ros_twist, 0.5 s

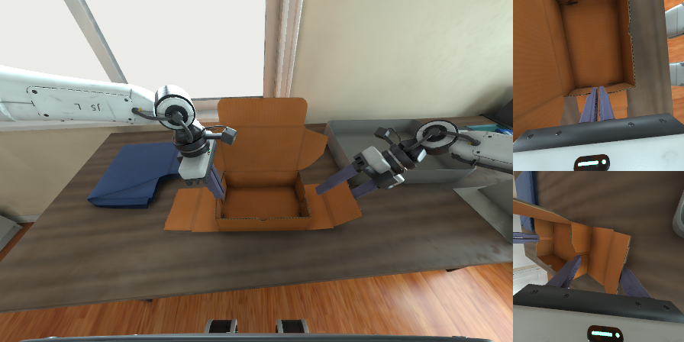R 441 -220 858, -1 61 -79, 1 -79 -61, 84. L 438 106 878, 1 -14 -99, -100 -1 -1, 6. Base. Head 0 47. Camera 148 0 1277, 68 0 -73, 0 -100 0

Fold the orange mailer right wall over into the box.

right_twist: {linear: {x: 0.000, y: 0.045, z: 0.050}, angular: {x: 0.11, y: 0.00, z: 0.00}}
right_gripper: {position: 0.084}
left_twist: {linear: {x: 0.000, y: 0.000, z: 0.000}, angular: {x: 0.00, y: 0.00, z: 0.00}}
left_gripper: {position: 0.009}
cmd_vel: {linear: {x: 0.000, y: 0.000}, angular: {z: 0.000}}
head: {pan: 0.00, tilt: 0.00}
